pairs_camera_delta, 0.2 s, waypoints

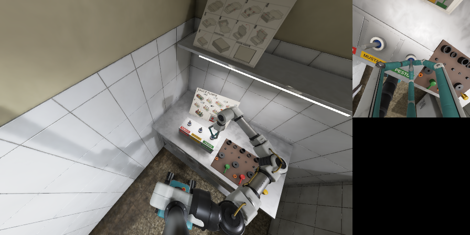R 316 152 991, 1 56 83, 80 49 -35, 7, tips 0 -10 198, 8 5 199, -9 5 199. Base. Camera 1096, 0 -53 -85

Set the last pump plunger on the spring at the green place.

position x=+0 y=-1 z=-2 grip=+2 thumb thumb_x=+0 thumb_y=-1 thumb_z=+0 index index_x=+0 index_y=+1 index_z=+0 middle middle_x=+0 middle_y=+0 middle_z=+0 | base forward=+0 left=+0 turn_left=+0.0
